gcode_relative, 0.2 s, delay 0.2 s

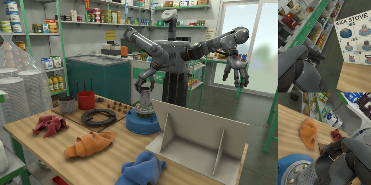R 555 91 239, -1 -1 -100, 83 -56 0, 57, tips 17 11 123, 27 84 125, 6 85 124, -14 43 56. L 399 523 332, 0 0 -100, -70 -71 0, 96, tips 17 13 122, 29 -106 123, 6 -107 125, -18 -107 121. Camera 1417 636 579, -78 -53 -33, -57 82 2

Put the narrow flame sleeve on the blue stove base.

T1 G91 G1 X-1.1 Y1.5 Z-7.6 A0.5 B-0.3 C0.0 S42.5
